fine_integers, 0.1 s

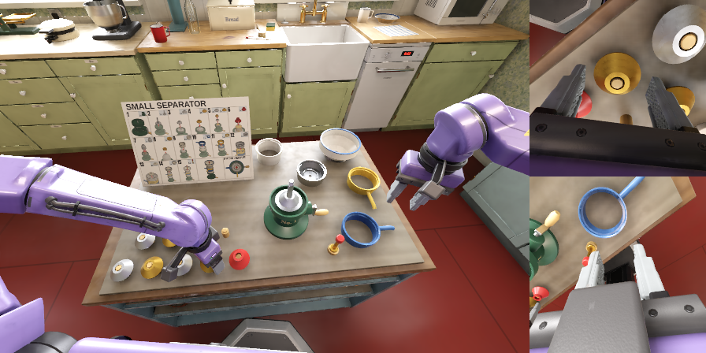R 422 -302 234, 0 0 -100, -36 -93 0, 40. L 320 172 51, 0 0 -100, 59 81 0, 75. Base. Camera 128 5 641, 65 4 -76, 6 -100 0
42211,-30179,23400,30888,-5681,29,3960,32003,17206,5051,-9760,-29834,25,7506,0,0,0

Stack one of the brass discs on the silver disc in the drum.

42174,-30192,23412,30891,-5682,28,3960,31978,17200,3477,-9774,-29858,39,7506,-5,0,3
